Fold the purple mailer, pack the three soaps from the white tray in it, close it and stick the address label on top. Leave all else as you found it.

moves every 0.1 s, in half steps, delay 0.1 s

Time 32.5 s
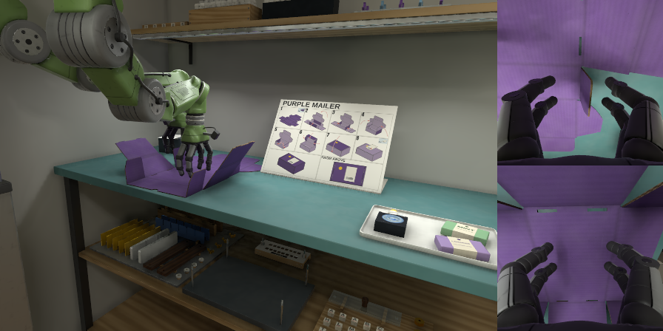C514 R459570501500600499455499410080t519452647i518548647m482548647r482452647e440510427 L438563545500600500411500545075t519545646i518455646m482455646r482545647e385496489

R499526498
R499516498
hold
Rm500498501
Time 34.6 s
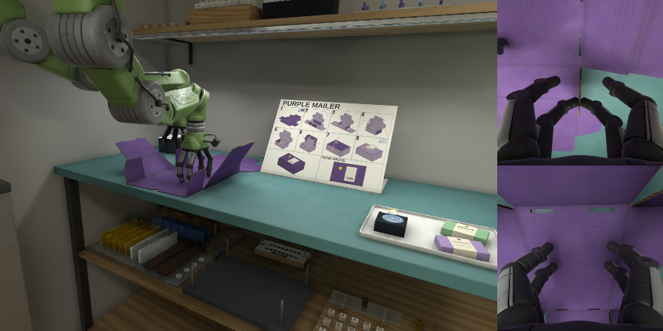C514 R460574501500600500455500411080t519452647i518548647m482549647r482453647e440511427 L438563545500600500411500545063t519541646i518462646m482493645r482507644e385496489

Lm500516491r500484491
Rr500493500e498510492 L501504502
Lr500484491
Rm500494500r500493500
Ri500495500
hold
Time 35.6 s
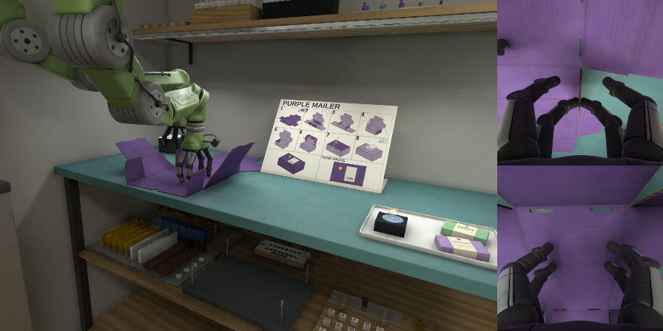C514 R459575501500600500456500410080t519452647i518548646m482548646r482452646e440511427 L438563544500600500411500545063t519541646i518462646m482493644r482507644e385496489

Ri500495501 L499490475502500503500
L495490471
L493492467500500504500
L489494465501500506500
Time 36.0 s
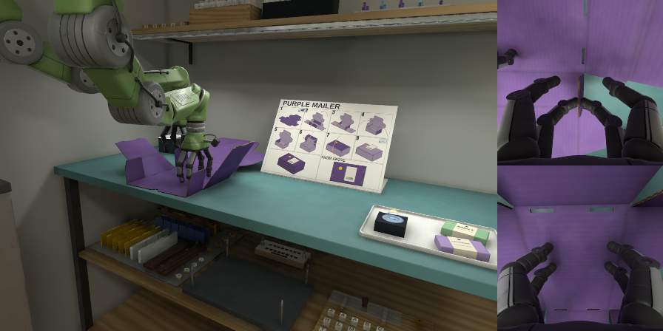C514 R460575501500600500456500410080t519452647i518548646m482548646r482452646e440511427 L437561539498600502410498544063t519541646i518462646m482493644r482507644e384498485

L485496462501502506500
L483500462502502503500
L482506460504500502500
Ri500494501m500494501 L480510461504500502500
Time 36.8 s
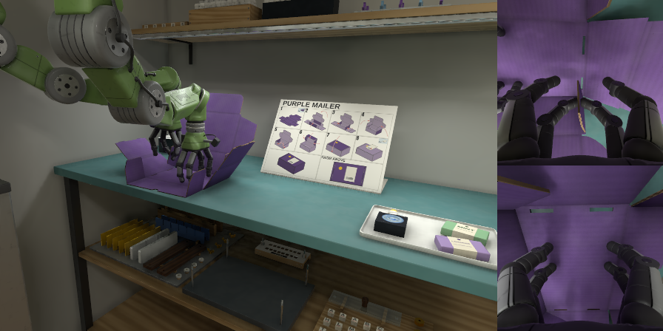C514 R459575501500600500456500410080t519452647i518548647m482548647r482452646e440511427 L431562524496600508411493544063t519541646i518462646m482493644r482507644e375504472

L489528476502500499500
L494522485
R500510496 L496518493
R495472487502510499500m500496501
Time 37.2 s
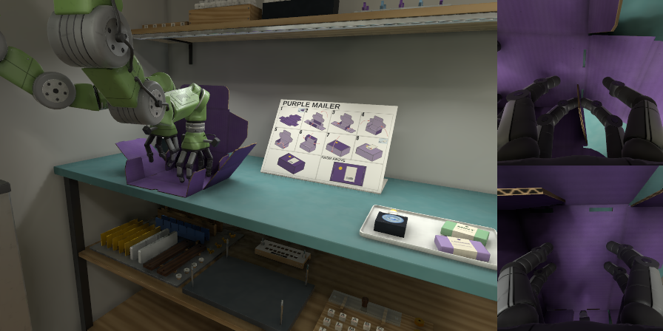C514 R459574501500600500456500410079t519452647i518547647m482546647r482450647e440511427 L429567520497599510410493544063t519541646i518462646m482493644r482507644e370508467

R491430480502522499500r500496500e492494474
R487412469504542500500i500502500m500502500r500503500e490494467
R484420456506560499500i500504499m500504499r500505500e487488454 Le501508502
R484438452507568500500i500505499r500505500
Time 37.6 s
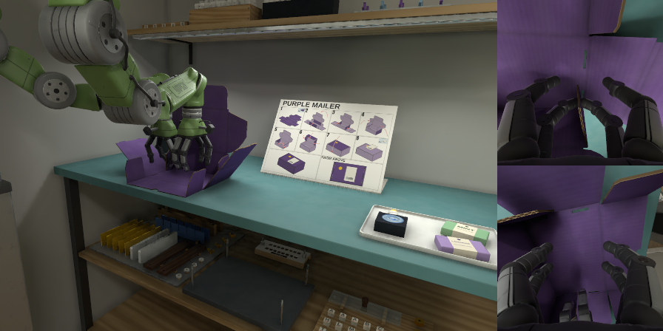C514 R457561496500600503436502423076t519452647i518544647m482544647r482447647e438510422 L429567521497599510410493544063t519541646i518462646m482493644r482507643e370507467

R486454452507572500500
R494466453508574502500r500502500
R501474453510572501500m500501500
R509484451513570502500
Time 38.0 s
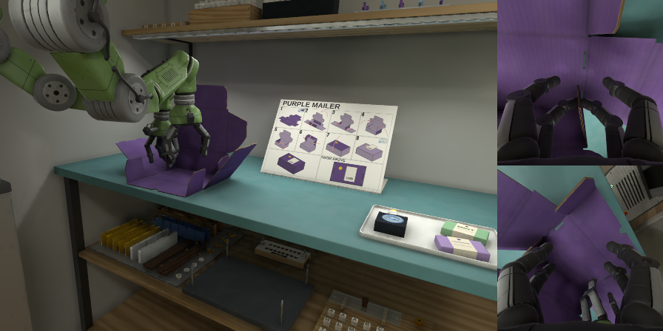C514 R456552486503600509406506467080t519452647i518548646m482547647r482451647e435508410 L429567521497599510410493544063t519541646i518462646m482493644r482507643e370509467

R515494450514570504500
R520502447516570504500
R524510449516568504500
R523528457514556504500
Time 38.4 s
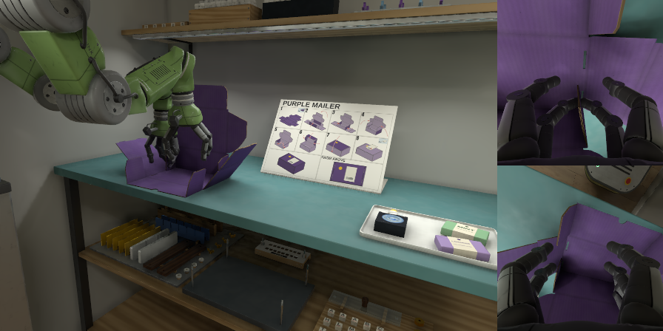C514 R460551475507598518402504521080t519452647i518548646m482548647r482452647e431507395 L429567521497599510410493544063t519541646i518462646m482493644r482507643e370509467

R520546466510540501500
R513554479507522500500
R508552491
R505532497
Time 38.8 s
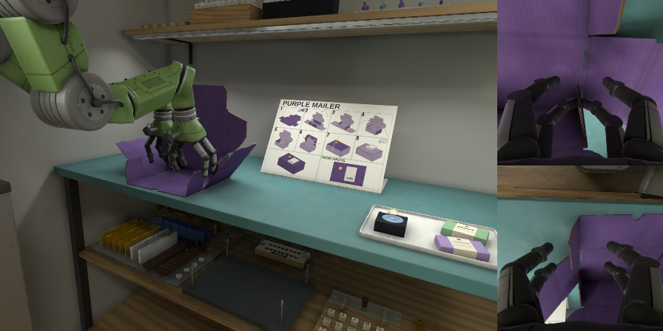C514 R464560469511597522411499545080t519452647i518548646m482548647r482452647e427509386 L429567521497599510410493544063t519541646i518462646m482493644r482507644e370509467

hold
hold
hold
Rt500520500i500484500m500483500r500517500
Rt500520502i500488502m500488502r500512502
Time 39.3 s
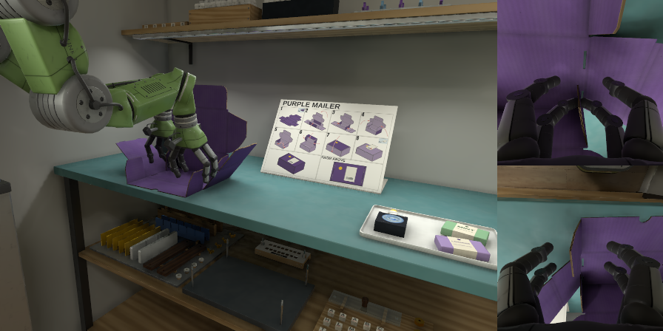C514 R464563469511597522411500545075t519455647i518546647m482546647r482454647e426509385 L429567521497599510410493544063t519541646i518462646m482493644r482507643e370509467

Rt500522501i500484500m500483500r500517500
Rt500521499i500485499m500485499r500516499
Rt500522497i500484498m500484498r500516498
Rt500521496i500486499m500485498r500515498
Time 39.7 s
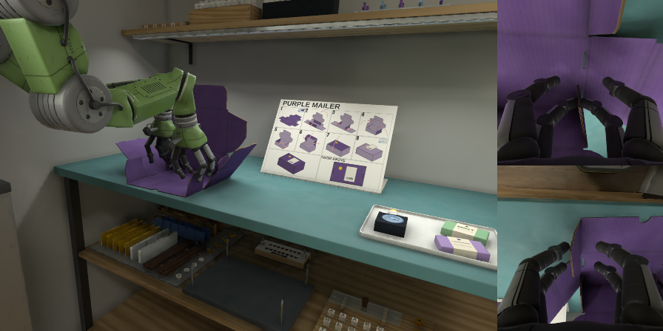C514 R464563469511597522411500545032t519481647i518529647m482528647r482472647e426509385 L429567521497599510410493544063t519541646i518462646m482493644r482507643e370509467

Rt500513497i500487499m500486498r500514498
Ri500487498m500487498r500513498
Ri500487497m500487497r500513497
Ri500487497m500487497r500513497
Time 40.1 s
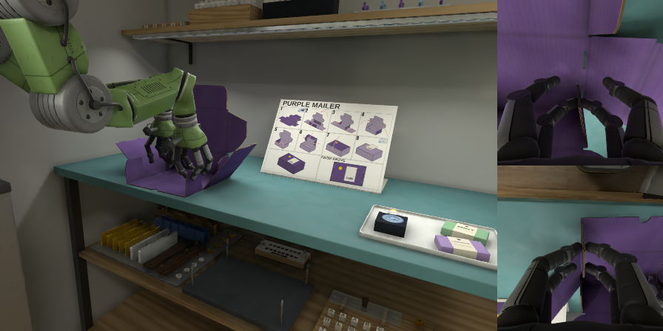C514 R464563469511597522411500545001t519496644i518513645m482513645r482488645e426509385 L429567521497599510410493544063t519541646i518462646m482493644r482507643e370509467

Rt500503498i500487496m500486495
Rt499506496i500486495m500486494r500508497
Rt499509496i500486494m500484492r500512495
R499500503495500503500t499511495m500484491r500516492
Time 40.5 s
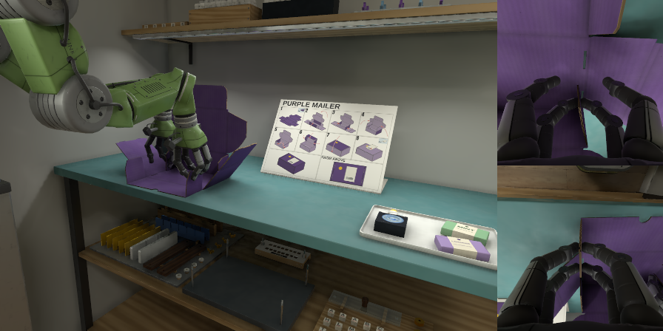C514 R464563469511597522411500545000t518494645i518508645m482508645r482493644e426509385 L429567521497599510410493544063t519541646i518462646m482493644r482507643e370509467

R504498511482502508500t500513494m500484491r500516491 L499506498
R509496520471502514500t500515493r500516491 L499508498
R510496526466500517500
R513496527466500517500
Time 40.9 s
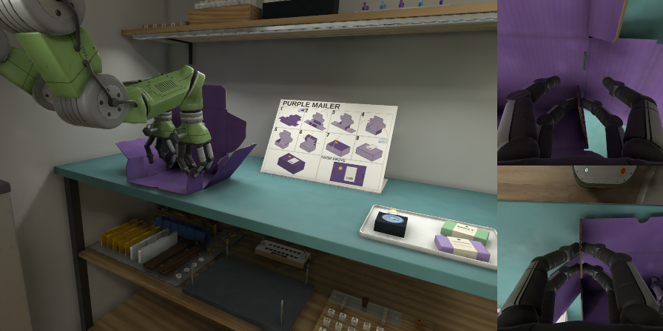C514 R465562472502600504411500545000t518495645i518509645m482508644r482495643e433508400 L429568520497599510410493544063t519541646i518462646m482493644r482507644e370509467

R512498525466502517500t500503498m500490497r500506499
R512498525466502517500t501506497m500487496r500509498
R512500525464500518500t501508495r500512497
R510500522471500514500t501512493m500486495r500513495
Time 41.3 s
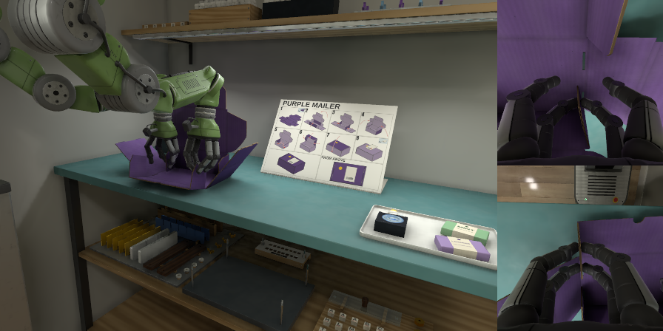C514 R468561476491598483411500545000t519493646i518507645m482508644r482494644e440503415 L429568520497599510410493544063t519541646i518462646m482493644r482507644e370509467

R504500511484502509500t500516491m500485493r500515493
Rt500518490m500483491r500516491
R498502497498500501500
hold
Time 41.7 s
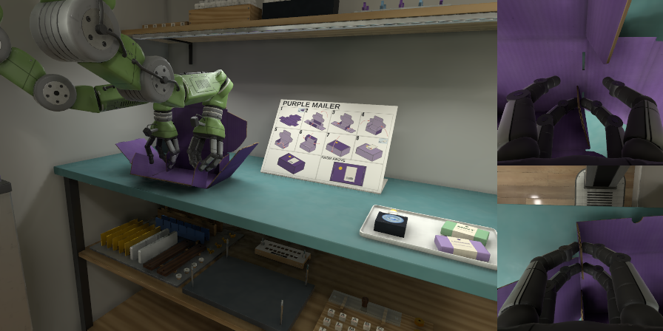C514 R469561478486595473411500546000t519494645i518508645m482509645r482496644e445498425 L429568521497599510410493544063t519541646i518462646m482493644r482507644e370509467

Rt500493500i500503499m500491497r500504498
Rt500485499i500508498m500486494r500507496
Rt500487498m500485494r500510495
Rt500488499i500508499m500485493r500514492
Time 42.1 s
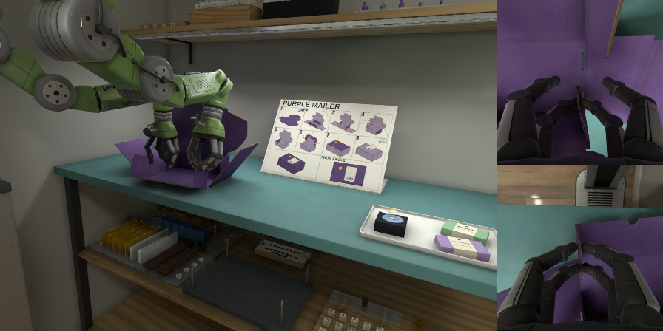C514 R468561478486595473411500545010t519485645i518511643m482508644r482494644e445498425 L429568520497599510410493544063t519541646i518462646m482493644r482507644e370509467

Rt500500501i500512501m500484492r500516491
Rt500504502i500514502
Rt500506501i500513502r500516491
hold
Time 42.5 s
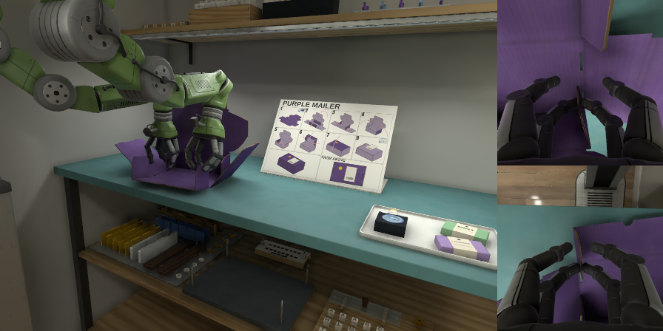C514 R468561478486595473411500545026t519483645i518525644m482508644r482494643e445498425 L429568520497599510410493544063t519541646i518462646m482493644r482507644e370509467

hold
hold
R502504508506500494500
R504510519512500489500
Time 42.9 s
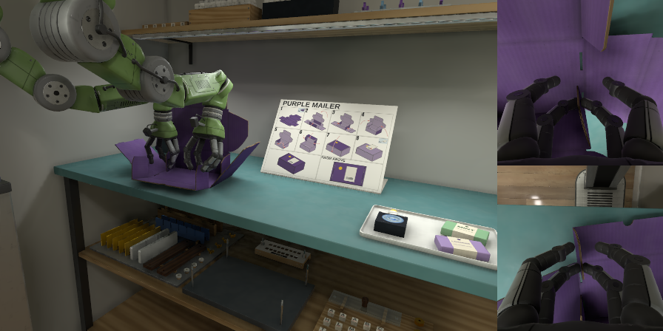C514 R469561479488596474411501546029t519485645i518530645m482508644r482495643e444499425 L429568520497599510410493544063t519541646i518462646m482493644r482507644e370509467

R503514521511498487500
R501518522509498488500
R501522522506498487500
R501526522505498488500m500485494r500508499
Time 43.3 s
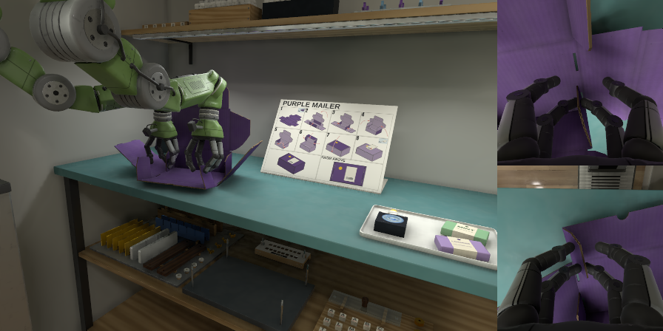C514 R470564483496598481411505544029t519485645i518530645m482511645r482495642e443502424 L428568520497599510410493544063t519541646i518462646m482493644r482507644e370509467

R503526521503500489500t500501500r500510498
R503526517501500490500m500482492r500509499e496520509 Le501498502
R502528515500500493500r500509500
R502530515501500497500
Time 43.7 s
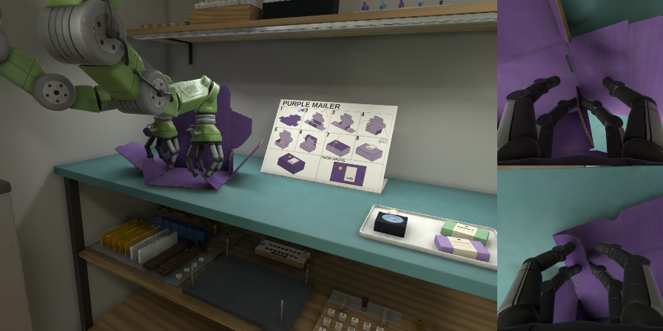C514 R471568487506598482411513543028t519486645i518530645m482515648r482495642e442505426 L429568521497599510410493544063t519541646i518462646m482493644r482507644e370509467

R502528511
R502526508501502502500
R501520506
hold
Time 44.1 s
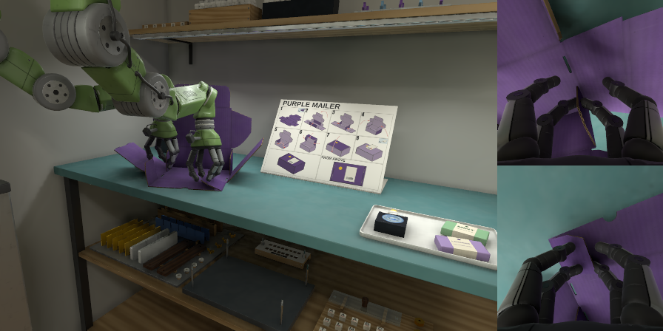C514 R471572489509598481411516542028t519486645i518530645m482522650r482497640e442507428 L428568521497599510410493544063t519541646i518462646m482493644r482508644e370509467

hold
R499488498511506519500
R500468496520508527500
R500466484521504520500
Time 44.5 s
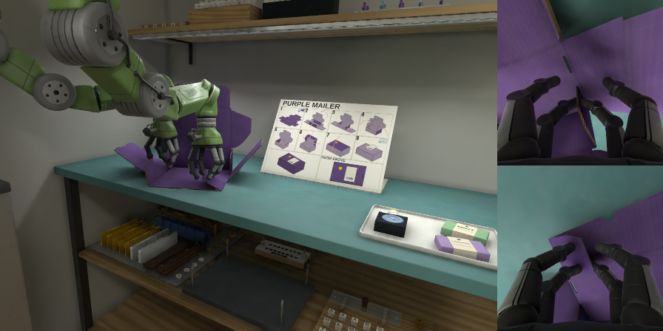C514 R471568489501599488411506544028t519486645i518530645m482518649r482495643e443507425 L429568521497599510410493544063t519541646i518462646m482493644r482508644e370509467

R498474473517502506500
R497482467517502497500r500506497
R499484466518502494500t500501500r500509494
R497488467521500493500t500503500m500484493r500510494
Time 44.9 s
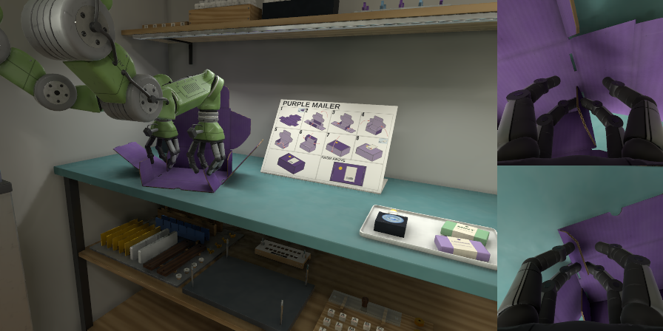C514 R472564484501600499411501545029t519485645i518530645m482511647r482494645e440508416 L429568521497599510410493544063t519541646i518462646m482493644r482508644e370509467

R495492468523500492500t500505500r500512493
R493498467524502489500t500506499r500515491
R490502467524502489500t500506498m500486494r500516491
R485502470525500488500
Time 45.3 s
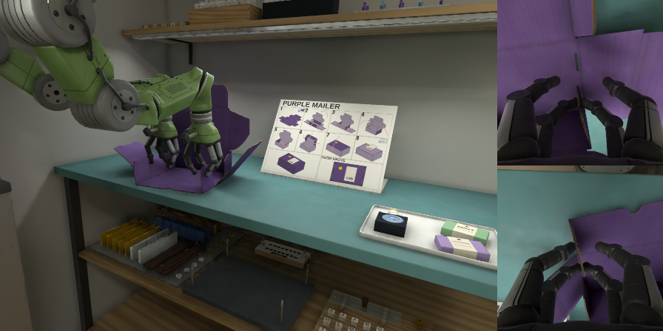C514 R471563478508598516411500546026t519488645i518530645m482510646r482496643e433511401 L429568520497600510410493544063t519541646i518462646m482493644r482507644e370509467

R480502470527500487500
R474504471528500484500
R473506474526500485500t500492502r500505498
R484504484518500492500r500507497
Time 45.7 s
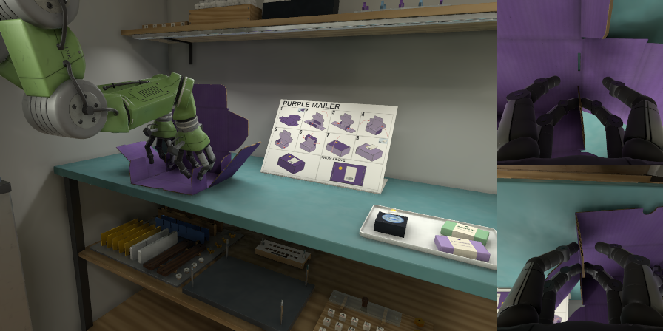C514 R467564472518592534411500545023t519491644i518530645m482510646r482496643e425511383 L429568520497600509410493544063t519541646i518462646m482493644r482507644e370509467

Rt500494502m500485494r500510495
Rt500500499r500514492
R498500501t500502500r500516491
hold
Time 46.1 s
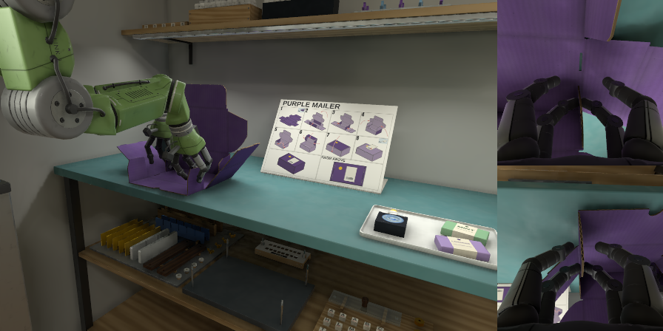C514 R466564471520590540411500545029t519485645i518530645m482509647r482495643e422510376 L429568520497600509411493544063t519541646i518462646m482493643r482507644e370509467

hold
Rt499505501i500493502m500491495r500505498
Rt499512498i500491502m500489494r500507497
Ri500489500r500511495
Rt500507498i500486498r500514492
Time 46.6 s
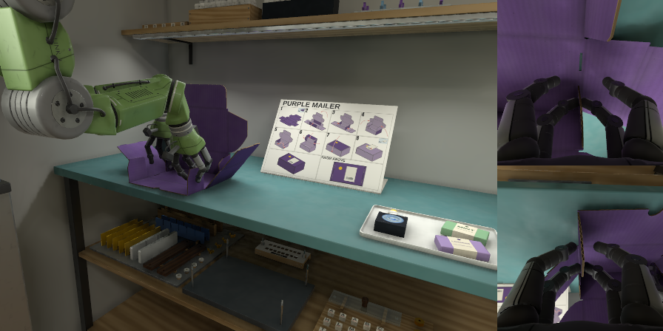C514 R466564471520590539411500545020t518490646i518526647m482509646r482495644e422510376 L429568520497600510411493544063t519541646i518462646m482493643r482507644e370509467

Rt501506497i500486497r500516491
Rt501508496i500487497r500516490
Rt501509496i500487497
Rt500509496i500487497r500516491
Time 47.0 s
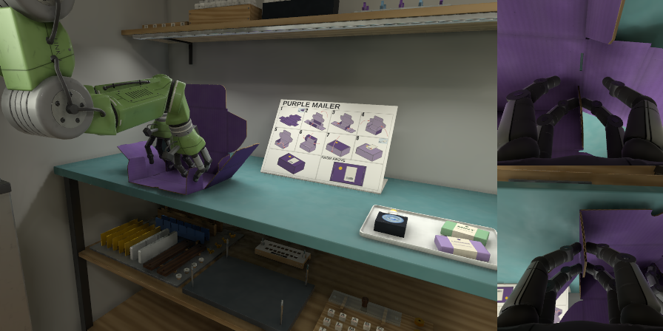C514 R466564471520590539411500545000t519496644i518512645m482511646r482498642e422510376 L429568520497600510411493544063t519541646i518462646m482493643r482507644e370509467

hold
Rt499501499r500503499
hold
Rt499502498r500505497
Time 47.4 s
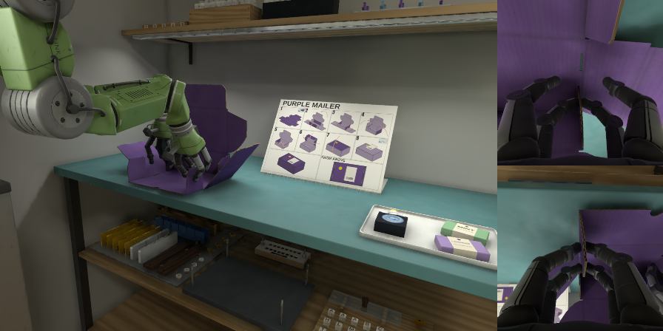C514 R466564471520590539411500545000t518496645i518510646m482511646r482496643e422510376 L429568520497600510411493544063t519541646i518462646m482493643r482507644e370509467

Rt499506497r500509495
R501498502494500501500t500508496r500513493
R505496509482502508500t500510496r500516492
R509494516473502513500
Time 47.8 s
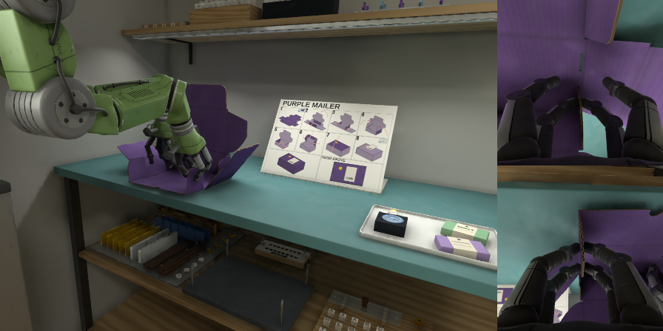C514 R466564471519591536411500546000t518495645i518509646m482510646r482496643e423511377 L429568520497599510411493544063t519541646i518462646m482493643r482507644e370509467

R511492519468500516500
R509492520468500516500t501503499r500503499
R509494520468500516500t501505497r500504498
R510496522469500518500t501507495r500505497
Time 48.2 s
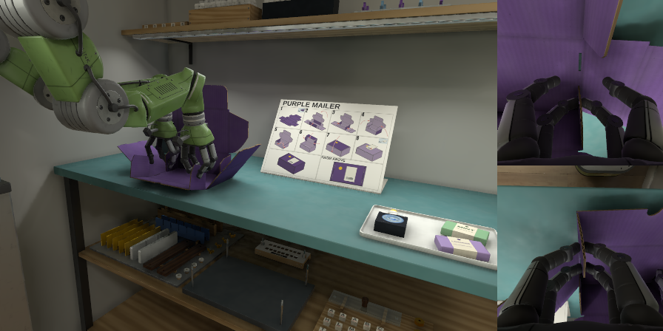C514 R468563475508599514411500546000t518494646i518509646m482511646r482497643e430511394 L429568520497599510411493544063t519541646i518462646m482493643r482507644e370509467

R510496522467500519500t501511493r500509496
R509498520468500516500t501514491r500511495
R509502520470500515500t500517491r500513495
R507504517473500513500
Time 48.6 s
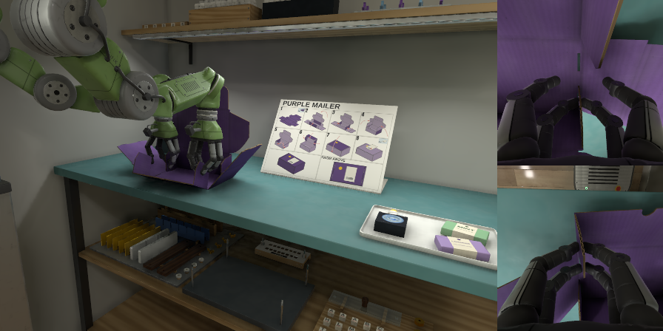C514 R470563479495599491411500546000t519494645i518508646m482511646r482497642e439507413 L429568520497599510411493544063t519541646i518462646m482493643r482507644e370509467

R504508511480502509500
R502510508486502508500
hold
Rt499503499r500499500
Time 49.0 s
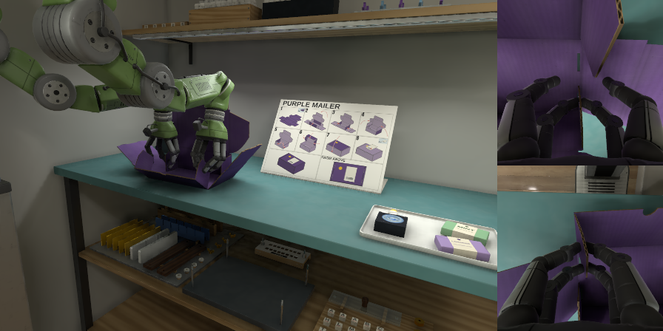C514 R471563481488597478411500545000t519496644i518510646m482513646r482500642e445502425 L429568520497599510411493544063t519541646i518462646m482493644r482507644e370509467

Rt499504499r500498500
Rr500497499
Rt499508497m500487495r500500499 L497502499
R499508498t499511495m500489495r500504498
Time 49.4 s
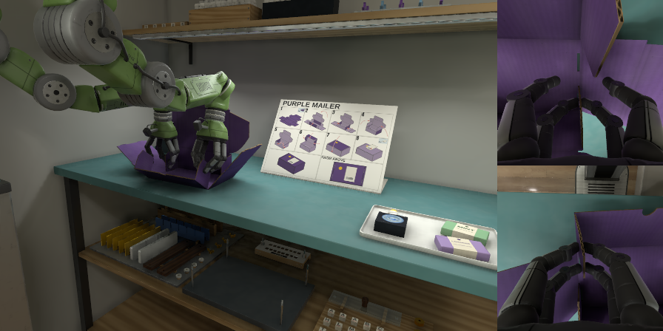C514 R471563481488597477411500545000t518493646i518508645m482510645r482495642e445501426 L429568520497599510411493544063t519541646i518462646m482493644r482507644e370509467

Rt499514494r500508498
Rt500494501i500503500m500493498r500505500
Rt500483500i500508498m500485493r500507499
Rt500485499r500509498
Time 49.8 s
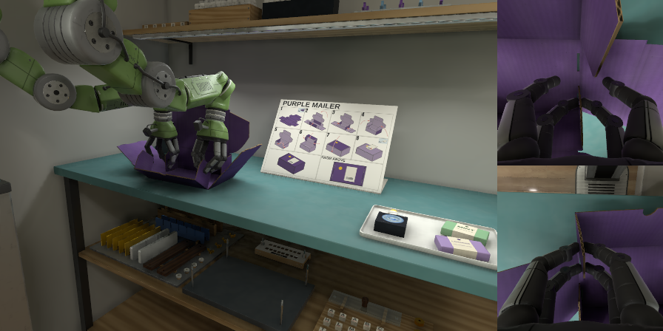C514 R472563481488597477411500546001t518492646i518509646m482510645r482496643e445501426 L429568521497599510411493544063t519541646i518462646m482493643r482507644e370509467

Rt500486499i500508498r500512496
Rt500499501i500512501m500486494r500513495
Rt500504502i500514502r500515493
Rt500506501i500513502r500516491
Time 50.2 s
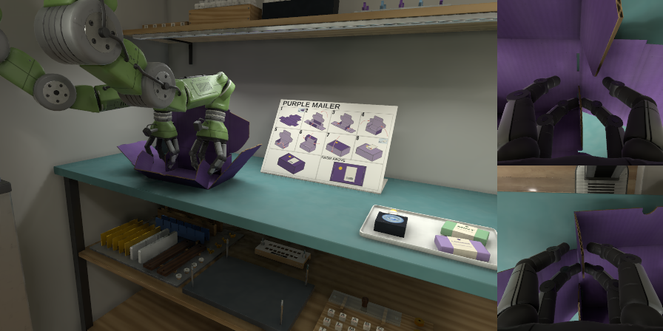C514 R471563481488597478411500546026t518478646i518520644m482509645r482496644e445502426 L429568521497600510411493544063t519541646i518462646m482493643r482507644e370509467

hold
hold
hold
R506508506502496496500
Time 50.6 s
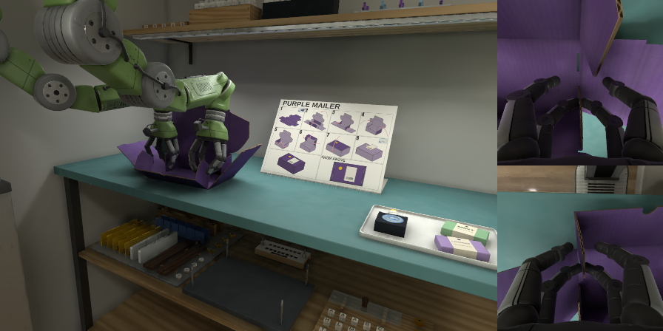C514 R471563481488597478411500546031t518483647i518530645m482510645r482497643e445502426 L429568521497600510411493544063t519541646i518462646m482493643r482507644e370509467

R511512512505492493500
R512516516506494490500
R508522514505496488500
R504524514505498488500
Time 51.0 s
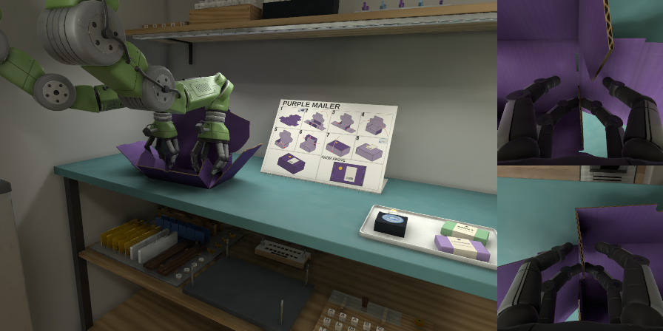C514 R474565484495598480409503542031t518483647i518530645m482510645r482497643e445503426 L429568520497600510411493544063t519541646i518462646m482493644r482507644e370509467

R500526516505498488500
R499526514502498487500
R499526510500498488500
R498524508499500491500
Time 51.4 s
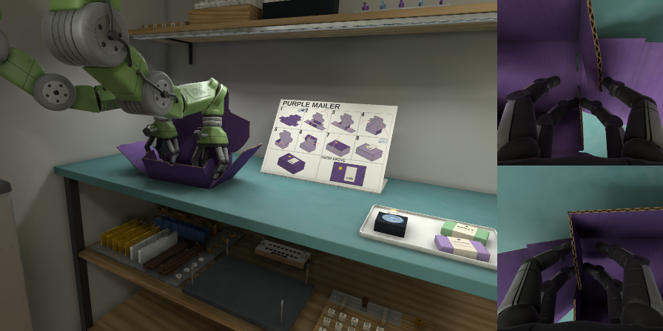C514 R475570487503598482409511541031t518483647i518530645m482510645r482497643e444506427 L429568520497599510411493544063t519541646i518462646m482493643r482507644e370509467

R499522505
R498518504501500497500
R498516501
hold
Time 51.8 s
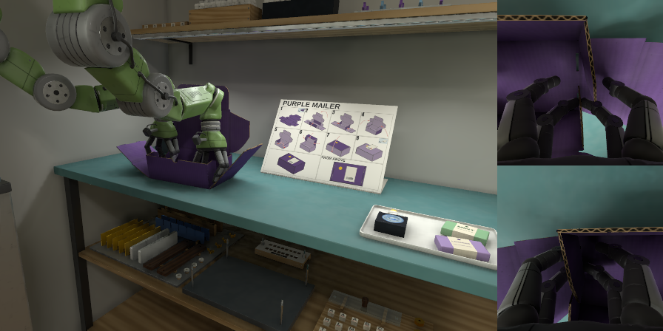C514 R475573489507598482410514541031t518483646i518530645m482510645r482496643e444507428 L429568520497599510411493544063t519541646i518462646m482493643r482507644e370509467

hold
hold
Lt500481500i500512501m500511496r500488496
Lt500480501i500514500m500513495r500487495
Lt500480500i500514499m500514494
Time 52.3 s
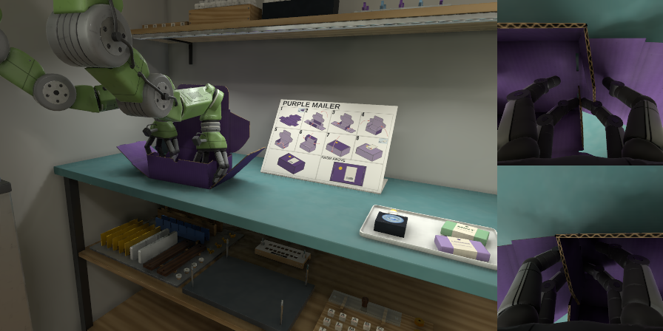C514 R475573489507598482410514541031t518483646i518530645m482510645r482496643e444507428 L429568520497600510411493544058t519538647i518464647m482493644r482507644e370509467

Lt500480498i500514498m500515493r500485493
Lt500480497i500514498m500516492r500484492
Li500513498m500516491r500484491
Li500513498
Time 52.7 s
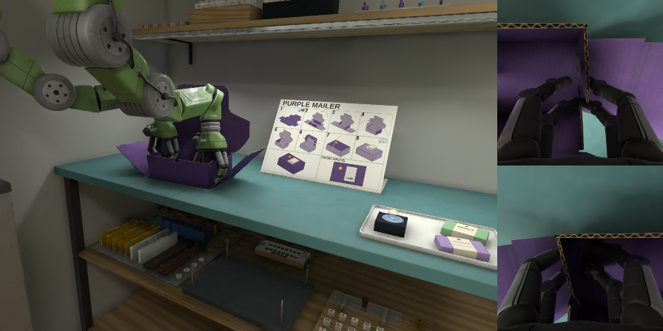C514 R475573489507598482410514541031t518483646i518530645m482510645r482496643e444507428 L429568520497599510411493544013t519510646i518481646m482493644r482507644e370509467

Li500513497
Li500512497m500506498r500493498
Lt499496498i500512496m500511496r500488496
Lt499493496m500514494r500486495
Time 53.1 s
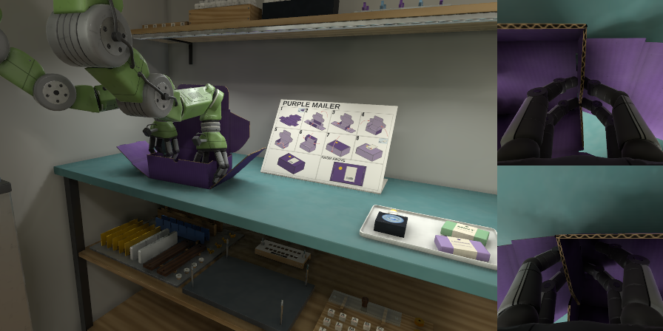C514 R475573489507598482410514541031t518483646i518530645m482510645r482496643e444507428 L429568520497600510411493544000t519506646i518491645m482494644r482507644e370509467

Lt499490493m500515492r500485493
Rt500487500i500510496m500505500r500504489 L499504498502500499500t499488492m500516491r500484491
Rt500480493i500505489m500534501r500504488 L499506498510500497500t500486491
Rt500485488i500501486 L499506498517500493500t500485492m500516491
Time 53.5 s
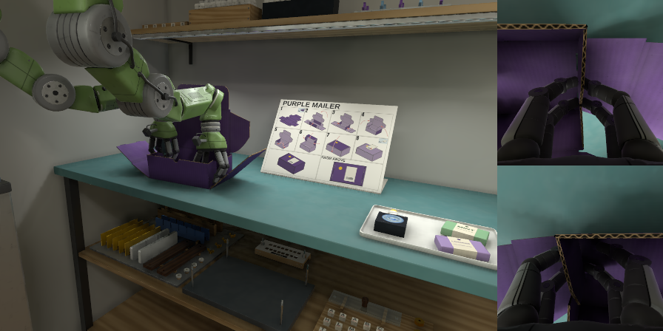C514 R475573489507598482410514541038t518479646i518534644m482513646r482497640e444507428 L429568520498599511410493544000t518505644i518491645m482494644r482507644e370509466

Rt500493486i500501493r500502494 L496508498520500491500
R496502498t500498494i500498494 L496508498520500491500
R496478498t500497499 L497508499513502495500
R497450499501500502500 L497506499
